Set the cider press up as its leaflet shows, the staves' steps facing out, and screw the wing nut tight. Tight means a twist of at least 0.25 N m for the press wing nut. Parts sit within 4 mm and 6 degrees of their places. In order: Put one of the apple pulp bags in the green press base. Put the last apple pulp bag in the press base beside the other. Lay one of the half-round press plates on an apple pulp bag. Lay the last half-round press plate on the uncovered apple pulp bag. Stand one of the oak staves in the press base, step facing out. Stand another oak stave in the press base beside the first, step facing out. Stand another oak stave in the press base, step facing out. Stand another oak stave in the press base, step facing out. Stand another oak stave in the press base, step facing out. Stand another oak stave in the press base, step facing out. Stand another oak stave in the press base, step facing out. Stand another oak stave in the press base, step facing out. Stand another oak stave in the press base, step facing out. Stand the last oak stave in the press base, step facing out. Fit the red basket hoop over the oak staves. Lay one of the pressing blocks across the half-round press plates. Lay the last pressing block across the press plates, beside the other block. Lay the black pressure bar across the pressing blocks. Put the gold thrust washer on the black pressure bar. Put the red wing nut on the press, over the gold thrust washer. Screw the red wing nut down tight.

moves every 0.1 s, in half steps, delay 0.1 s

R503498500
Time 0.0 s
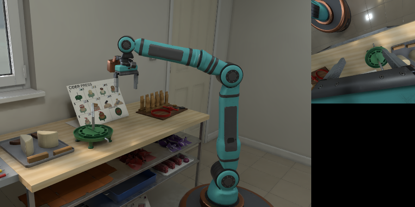C516 R466585596500600500425500433110

E492491
E474470
E455449
E450444
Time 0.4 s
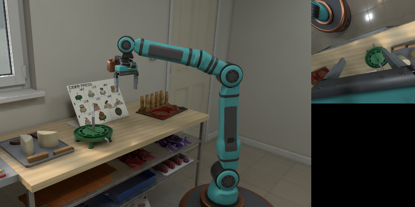C516 R466585596500600500426500433110

E463459
hold
hold
hold
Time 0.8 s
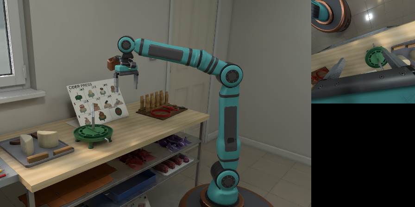C516 R466585596500600500426500433110

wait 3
E501501
E506517
E516546
E529580
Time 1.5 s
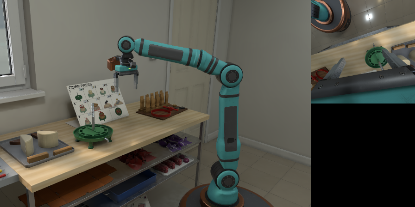C516 R466585596500600500426500433110

E539609
E545626
E545628
E540613
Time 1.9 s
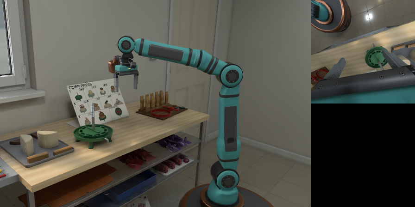C516 R466585596500600500426500433110

E529583
hold
hold
hold
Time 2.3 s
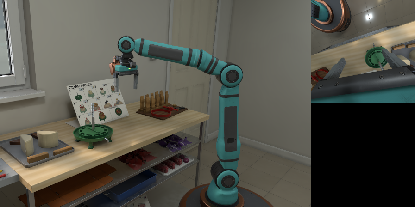C516 R466585596500600500426500433110

hold
hold
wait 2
R489496501504496504500
R470500500509490508460
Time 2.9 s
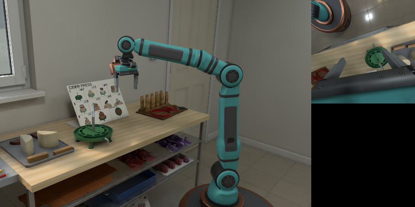C516 R466585596500600500426500433110

R439516499512484514460
R412534500516478518461
R387552500520474523500
R373562499520472525500
